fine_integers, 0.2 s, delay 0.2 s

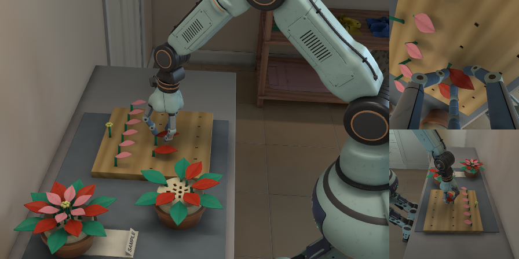R 481 -192 83, 12 0 -99, -99 -5 -12, 34, tips 0 -19 147, 26 14 148, -23 12 147. Base. Camera 318 1021 976, 5 -81 -59, -100 -7 2
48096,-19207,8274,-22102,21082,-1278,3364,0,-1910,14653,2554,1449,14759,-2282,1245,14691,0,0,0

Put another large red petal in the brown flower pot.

48067,-18985,10310,-22219,20924,-1221,1917,0,-1967,14666,2216,1394,14714,-1942,1181,14609,13,0,0
